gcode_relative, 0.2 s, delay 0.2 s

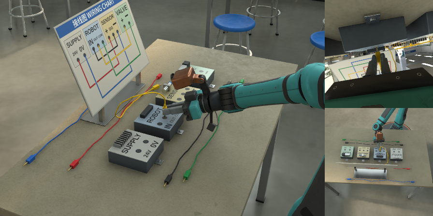R 545 -180 78, 91 21 -35, -22 98 0, 12. Camera 40 865 835, 38 -75 -54, -89 -45 1

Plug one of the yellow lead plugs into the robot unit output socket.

G91 G1 X-0.4 Y0.1 Z-6.8 A0.0 B0.0 C0.0 S0.5
